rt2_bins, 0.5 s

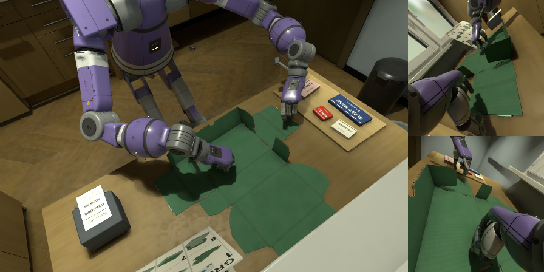R 538 -65 11, -4 3 -100, 57 82 0, 0, tips 18 43 106, 19 52 107, 6 45 63, -10 43 56. L 522 257 29, 20 -5 -98, -49 86 -14, 33, tips 15 -14 110, 15 -80 111, 6 -43 74, -10 -41 66. Base. Camera 875 -295 722, -53 29 -79, 57 81 -9

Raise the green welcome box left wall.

0 128 128 128 128 128 128 255 128 128 128 128 128 128 128 128 128 128 128 128 129 128 128 128 128 127 166 128 128 128 128 128 128 128 128 128 128 128 128 127 125 129
